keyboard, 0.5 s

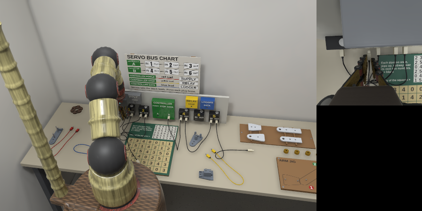R -268 1198 1383, 3 98 17, 98 0 -18, 12. Base. Camera 1264, -3 63 77, 100 5 0

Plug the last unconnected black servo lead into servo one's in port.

> d2 w13 k2 q1 x12
